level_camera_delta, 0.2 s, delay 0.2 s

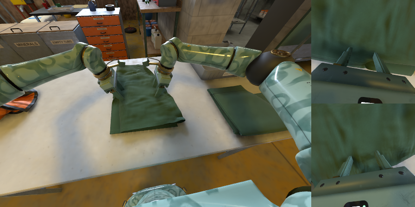R 1 388 392, -30 95 -5, -18 -1 98, 66. L -173 385 366, 30 95 5, 19 0 -98, 63. Base. Head -10 52. Camera 412, 0 79 62, 100 0 0

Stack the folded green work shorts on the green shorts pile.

R500506500500500500500 L500506500 B500500500
